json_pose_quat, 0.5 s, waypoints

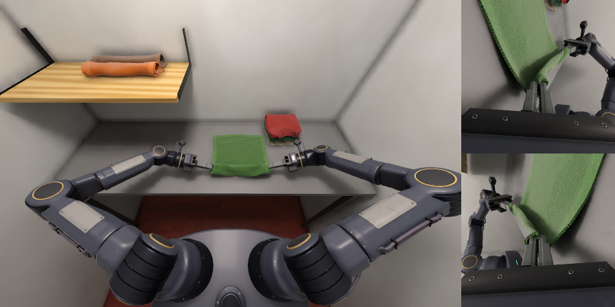R 445 -186 859, 1 92 -39, 31 -38 -87, 3. L 442 100 859, 0 -92 -40, -31 -38 87, 4. Base. Head 0 52. Camera 48 0 1468, 61 0 -79, 0 -100 0
{"right": {"position": [0.445, -0.186, 0.859], "rotation": [0.543, -0.825, -0.128, -0.089], "gripper": 0.003}, "left": {"position": [0.442, 0.100, 0.859], "rotation": [0.543, 0.825, -0.131, 0.087], "gripper": 0.004}, "base": [0.000, 0.000, 0.000], "head": [0.000, 0.908]}

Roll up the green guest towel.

{"right": {"position": [0.445, -0.186, 0.861], "rotation": [0.540, -0.802, 0.213, 0.142], "gripper": 0.000}, "left": {"position": [0.442, 0.100, 0.861], "rotation": [0.540, 0.802, 0.211, -0.144], "gripper": 0.000}, "head": [0.002, 0.906]}
